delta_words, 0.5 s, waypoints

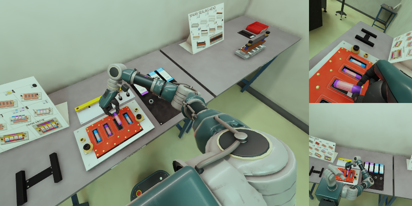R -212 562 310, 15 97 -20, -81 0 -58, 6, tips 15 31 124, 16 58 125, 7 45 63, -10 42 56, -22 42 51. Base. Head -30 56. Camera 1541, 0 83 56, 100 0 0

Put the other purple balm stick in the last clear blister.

R left 6 down 15 near 6 tipaway 0 close 6t501514496i502487496m500500500r500499500l500500500 B500500500 E501499
